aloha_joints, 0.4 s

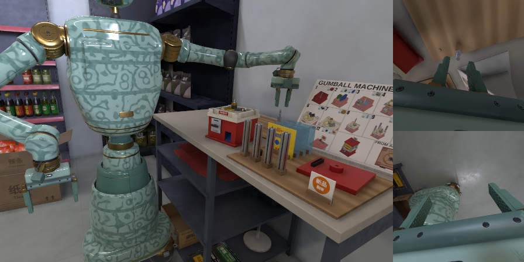R joints 33 54 -64 105 73 -85 73, 359 -293 706, 0 0 -100, 0 -100 0, 110. L joints 61 75 -44 64 117 -118 -8, 432 637 969, -1 0 -100, 54 84 -1, 33. Torso joints 323. Base. Camera 1113 -237 1143, -82 50 -29, 52 86 3
[1.067, 1.303, -0.776, 1.122, 2.042, -2.051, -0.133, 0.30, 0.584, 0.948, -1.121, 1.828, 1.276, -1.478, 1.282, 1.00, 0.323, 0.000, 0.000, 0.000]

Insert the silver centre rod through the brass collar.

[0.943, 1.275, -0.781, 1.088, 1.957, -1.857, -0.241, 0.30, 0.583, 0.948, -1.121, 1.829, 1.276, -1.478, 1.282, 1.00, 0.323, 0.000, 0.000, 0.000]
